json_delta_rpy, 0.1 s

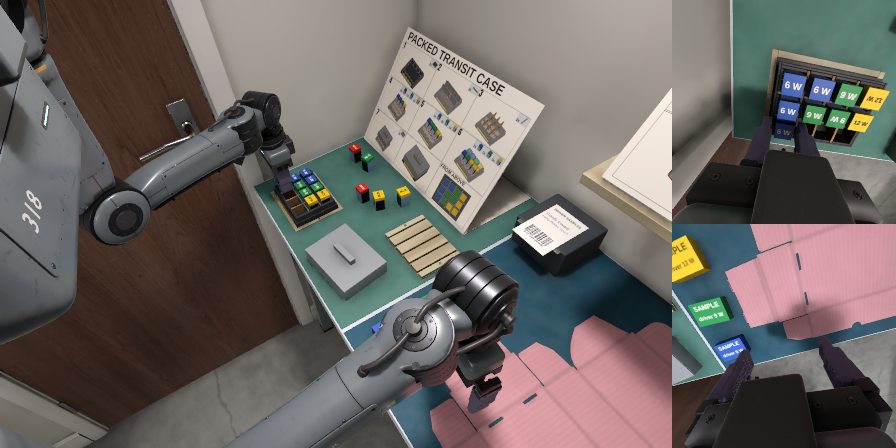R 414 -168 134, 0 0 -100, 0 -100 0, 94. L 315 431 48, 0 0 -100, 11 -99 0, 34. Base. Camera 239 -351 739, 15 64 -75, 92 -37 -13

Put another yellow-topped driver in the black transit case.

{"left": {"position": {"x": 0.0, "y": 0.0, "z": 7.0}}}
